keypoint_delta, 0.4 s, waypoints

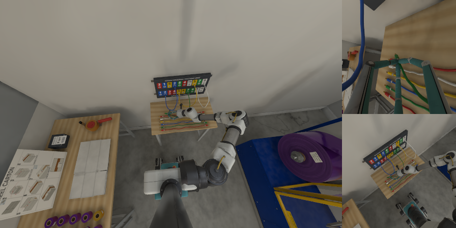R -26 1080 535, -67 68 29, 63 73 -27, 3, tips 0 -9 199, 7 1 197, -7 1 197. Base. Camera 1136, 0 90 45, 100 0 0

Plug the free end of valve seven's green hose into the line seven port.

R539479428518478559518491550t500501500i483492492m518492491 B500500500
